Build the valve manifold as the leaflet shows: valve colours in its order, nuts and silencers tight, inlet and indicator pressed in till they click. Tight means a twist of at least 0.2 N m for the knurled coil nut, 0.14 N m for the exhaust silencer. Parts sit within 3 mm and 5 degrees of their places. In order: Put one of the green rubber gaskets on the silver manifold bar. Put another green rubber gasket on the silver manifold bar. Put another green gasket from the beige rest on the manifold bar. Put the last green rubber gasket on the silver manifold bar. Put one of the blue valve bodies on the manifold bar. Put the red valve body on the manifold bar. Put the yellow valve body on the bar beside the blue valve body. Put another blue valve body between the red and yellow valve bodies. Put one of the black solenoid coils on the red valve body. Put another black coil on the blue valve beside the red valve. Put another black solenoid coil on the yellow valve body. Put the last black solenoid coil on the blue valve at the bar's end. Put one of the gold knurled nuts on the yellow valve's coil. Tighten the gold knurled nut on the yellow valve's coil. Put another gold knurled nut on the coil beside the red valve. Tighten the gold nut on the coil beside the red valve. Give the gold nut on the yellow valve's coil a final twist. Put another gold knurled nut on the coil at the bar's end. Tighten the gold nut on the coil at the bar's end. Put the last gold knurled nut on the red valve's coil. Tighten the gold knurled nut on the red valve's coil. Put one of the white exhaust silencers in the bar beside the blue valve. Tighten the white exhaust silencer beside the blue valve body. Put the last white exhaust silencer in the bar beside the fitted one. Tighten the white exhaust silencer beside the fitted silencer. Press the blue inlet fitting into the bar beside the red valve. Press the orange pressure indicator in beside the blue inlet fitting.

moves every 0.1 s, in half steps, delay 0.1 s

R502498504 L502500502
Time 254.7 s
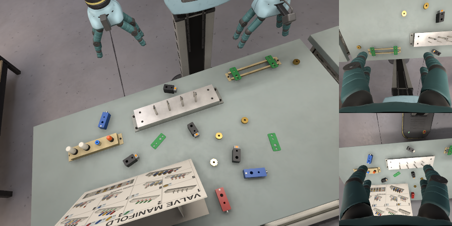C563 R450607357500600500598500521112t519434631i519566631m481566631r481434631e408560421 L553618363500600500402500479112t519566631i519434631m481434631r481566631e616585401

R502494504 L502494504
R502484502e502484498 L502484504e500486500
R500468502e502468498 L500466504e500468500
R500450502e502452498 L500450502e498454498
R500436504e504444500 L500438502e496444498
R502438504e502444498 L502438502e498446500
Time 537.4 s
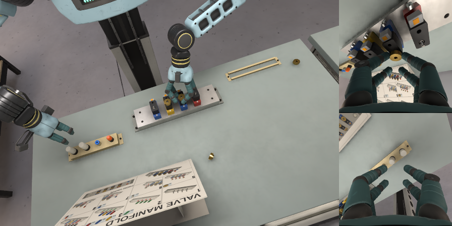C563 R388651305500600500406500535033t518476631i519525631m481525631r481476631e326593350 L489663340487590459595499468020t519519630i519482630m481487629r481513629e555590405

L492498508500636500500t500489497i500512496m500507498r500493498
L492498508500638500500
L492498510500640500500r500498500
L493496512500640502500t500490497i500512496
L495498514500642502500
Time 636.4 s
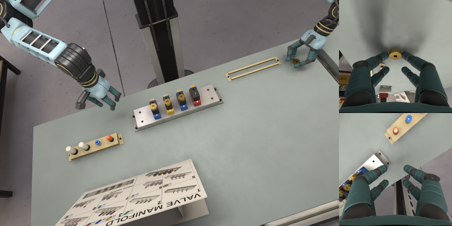C563 R425651334500600500407500536033t518476631i519525631m481525631r481476631e364593380 L611687388463590478552500414022t519518632i519480631m481480631r481520631e596588447

Lt500497499i500502499m500501500r500499500
Lt500493498i500507497m500504498r500496498
Lt500490497i500514495m500509496r500491496
Lt500489496i500516494m500512495r500489495
L496490500m500508497r500492497
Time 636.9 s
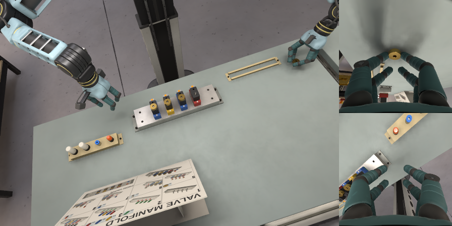C563 R425651334500600500407500536033t518476631i519525631m481525631r481476631e364593380 L611687388463590478552500414021t519517631i519480631m481486630r481514630e596588447

L490480498498498500500i500516495
L465464488498490500500t500491497r500498499e507470524
L437450475500480500500
L402442460500470500500
L378440451500462502500
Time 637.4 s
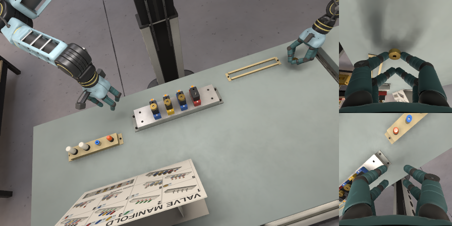C563 R426651334500600500407500536033t518476631i519525631m481525631r481476631e364593380 L608684387464590476554500416020t519516631i519480631m481493628r481507627e597583451

L363442446498458502500
L357442442498456502500
L355442442498456502500
L357440442498454502500
L357440442498454502500
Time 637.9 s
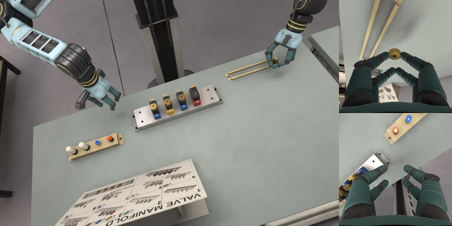C563 R425651334500600500407500536033t518476631i519525631m481525631r481476631e364593380 L579671374474590466578499437020t519516631i519480631m481494628r481507627e597578457

L357442442498454502500
L357442442500456502500
L357444442498456502500
L357452442498454502500
L355466442498454502500e449502354
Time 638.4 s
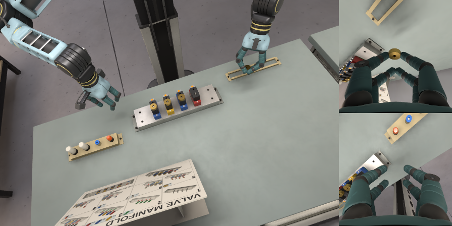C563 R425651334500600500407500536033t518476631i519525631m481525631r481476631e364593380 L549658362486590460594499465020t519516631i519480631m481494628r481507627e596576441

L353484440498454502500
L353498440498454502500
L355510442498456502500e392552363
L363516446498460502500e387578391
L394518459498468502500e403580426
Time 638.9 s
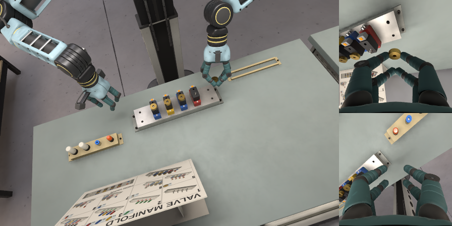C563 R425651334500600500407500536033t518476631i519525631m481525631r481476631e364593380 L519655349500590457600499498020t519516631i519480631m481494628r481507627e581580410

L429518475500478502500e430566459
L466512490500486502500e463542484
hold
L500502502
hold
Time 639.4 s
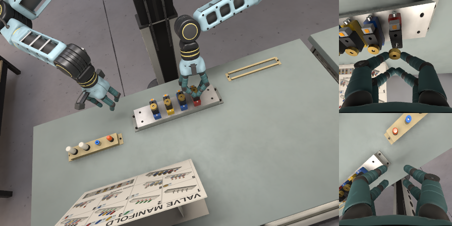C563 R425651334500600500407500536033t518476631i519525631m481525631r481476631e364593380 L503658342506590457599500514020t519516631i519480631m481494628r481507627e566593400

hold
hold
hold
L504500502
hold
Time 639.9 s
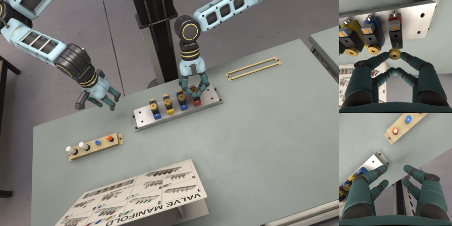C563 R425651334500600500407500536033t518476631i519525631m481525631r481476631e363593380 L503659342506590457599500515020t519516631i519480631m481494628r481507627e566593400

hold
L502498502
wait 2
L506502504498502500500
L510506506496502500500
hold
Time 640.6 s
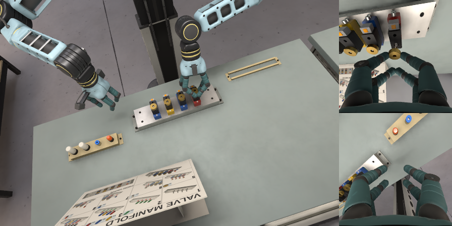C563 R425651334500600500407500536033t518476631i519525631m481525631r481476631e363593380 L504659342506590457599500514020t519516631i519480631m481494628r481507627e567593400

L506504506498500502500
L502500504
hold
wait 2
L500500502500498500500
L498502504
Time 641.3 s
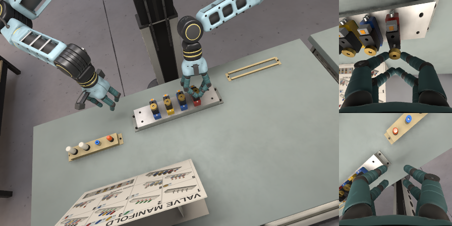C563 R425651334500600500407500536033t518476631i519525631m481525631r481476631e363593380 L505660343505590456599501514020t519516631i519480631m481494628r481507627e568593401

L500506504
L500510504
L502514502
L502514502
L502514502
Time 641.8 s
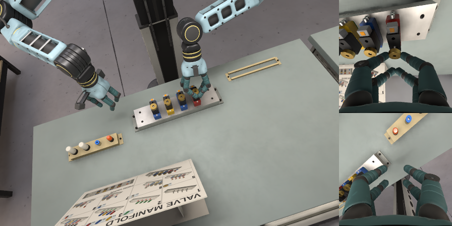C563 R425651334500600500407500536033t518476631i519525631m481525631r481476631e363593380 L504661343506590456599501515020t519516631i519480631m481494628r481507627e567594401

L500508502500500500500
hold
L502498500
hold
hold
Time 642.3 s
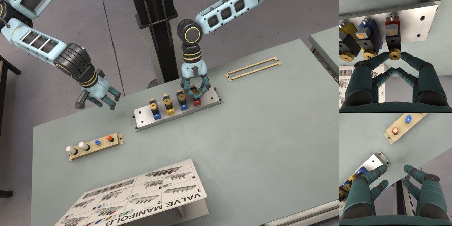C563 R425651334500600500407500536033t518476631i519525631m481525631r481476631e364594380 L504663343506590456599501515020t519516631i519480631m481494628r481507627e567595401

hold
hold
hold
L496500500500546500500
L490500502500594500500
L486500505500630500500
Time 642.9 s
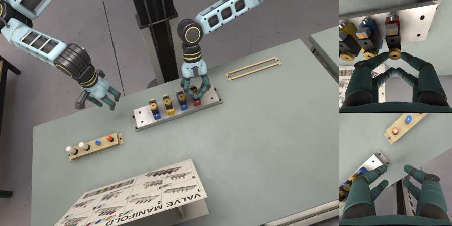C563 R425651334500600500407500536033t518476631i519525631m481525631r481476631e364594380 L504662343504590456600501510020t519517631i519481631m481494628r481507627e568595402

L486500507500642500500
L486500509500644500500
L488500511498644502500
L491498512498642502500
L493498514500642502500
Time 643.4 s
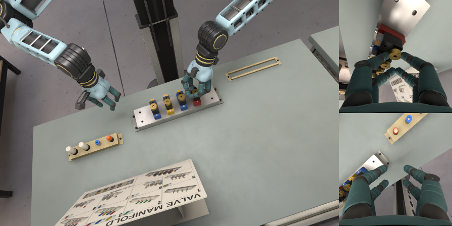C563 R425651334500600500407500536033t518476631i519525631m481525631r481476631e363593380 L501663344466591474562500421020t519517631i519481631m481494628r481507627e575589405

L495498516500644502500i500516494
L497498518500644502500
L499498518500644502500
L501498518500644502500
L505500518500644500500
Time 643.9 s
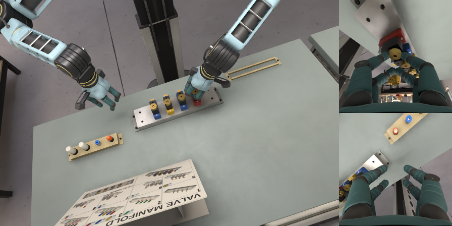C563 R425651334500600500407500536033t518476631i519525631m481525631r481476631e363593380 L500663348460590517463501407020t519517631i519481631m481494628r481507627e565592399

L507498516500644500500
L511498514500644498500
L513498511500644498500
L514498509498644498500
L514498505498644498500
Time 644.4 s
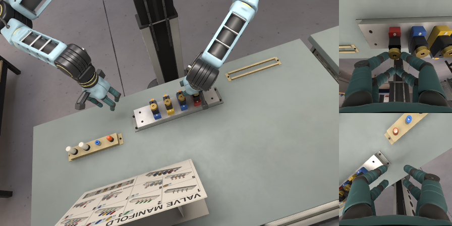C563 R425651334500600500407500536033t518476631i519525631m481525631r481476631e363593380 L502663351494590544401500486020t519516631i519480631m481494628r481507627e544591390

L514498501498644498500t499492498
L514498499500644498500
L514498495500646498500
L512498493500646498500
L508498490498646498500
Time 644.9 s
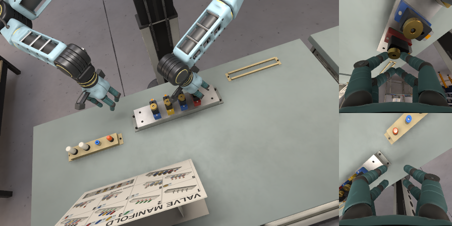C563 R425651334500600500407500536033t518476631i519525631m481525631r481476631e363593380 L506662350535590527439500579020t518515631i519479631m481494628r481507627e537587388

L506498490498644498500
L503498488500644500500
L500498490500636500500e548450508
L500498494500596500500e534464508
L500498498500550500500
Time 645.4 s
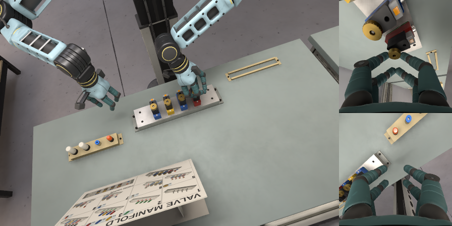C563 R425651334500600500407500536033t518476631i519525631m481525631r481476631e363594380 L507663346540590482539501592020t518516632i519480631m481494628r481507627e545578388

L500498502
hold
L500498504500500500500
Lt500494498i500513495m500502499
L500500502502498500500t500498500i500504499m500501500r500499500
L498502502502490500500t500501500i500499500m500499500r500501500
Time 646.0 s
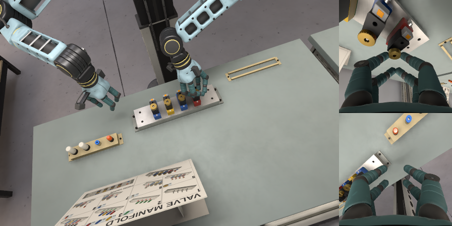C563 R425651334500600500407500536033t518476631i519525631m481525631r481476631e364593380 L507663345536590474558501581020t518516632i519480631m481494628r481507627e547576389

L500500506502454502500t500503500i500497500m500497500r500503500
L502498510500412502500t500505499i500495500m500495500r500505500
L503496512500378500500t500510499i500490500m500486502r500513502
L501498514500366500500t500507500i500495500m500485503r500514503
L499498516500362500500t500504500i500499500m500487503r500512503
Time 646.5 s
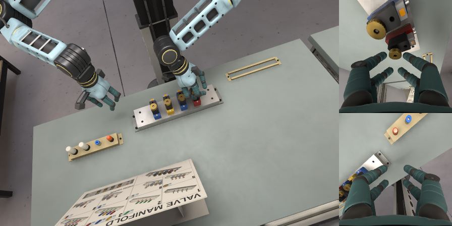C563 R425651334500600500407500536033t518476631i519525631m481525631r481476631e364593380 L507662346543590496510500599036t518525631i519473632m481485629r481516629e542580388

L499500518498362500500
L497500516498360500500r500504501
L495500514500362500500m500498500
L493498512500362500500t500499500
L490500510500362500500m500499500r500501500
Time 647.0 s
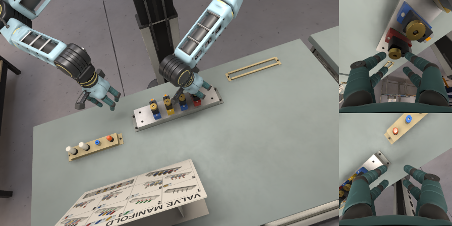C563 R425651334500600500407500536033t518476631i519525631m481525631r481476631e364593380 L505662350526590535420500560037t518527631i519473632m481475631r481525631e537587388

L488500507500360500500
L490500502500360500500
L490498500500360500500
L490498498500360500500
L492498496498360502500
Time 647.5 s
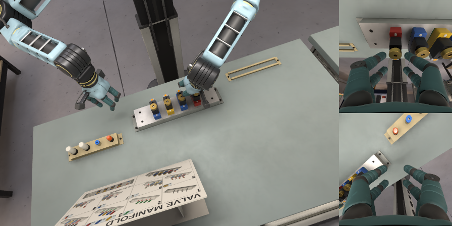C563 R425651334500600500407500536033t518476631i519525631m481525631r481476631e364593380 L502663350484590540407501462036t518526631i519473632m481474631r481526631e547591391

L492498494498360502500
L496498492498360502500e592494550
L496496490498360502500
L500496490498360504500
L500496490498362504500
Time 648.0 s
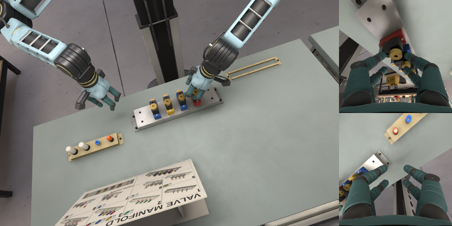C563 R425651334500600500407500536033t518476631i519525631m481525631r481476631e363593380 L500663347459591506486500401036t518526631i519473632m481474631r481526631e567591400

L504498492498362504500
L504498494500362504500
L506500494500360504500
L508502494500360502500
L510500496498358502500e465534480
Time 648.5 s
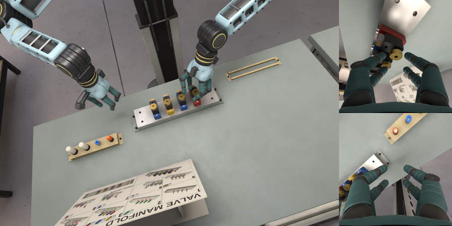C563 R425651334500600500407500536033t518476631i519525631m481525631r481476631e363593380 L501663344473591467577500436036t518526631i519473632m481474631r481526631e575588405

L512498497498366500500e455532472
L510498500496402500500
hold
hold
hold
